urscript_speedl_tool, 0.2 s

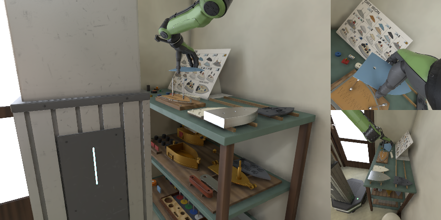R 101 80 1090, 11 99 9, 72 -14 68, 93, tips 15 -8 124, 21 102 125, 4 99 126, -12 97 122. Base. Camera 1050, 0 26 97, 100 1 0

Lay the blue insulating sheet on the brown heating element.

speedl(in_tool([0.055, -0.126, 0.035, 0.38, -0.04, 0.70]), a=5)
rq_move(48)
set_thumb([0.000, 0.000, 0.000])
set_index([0.000, 0.000, 0.000])
set_middle([0.000, 0.000, 0.000])
set_ring([0.000, 0.000, 0.000])
set_base([0.000, 0.000, 0.00])
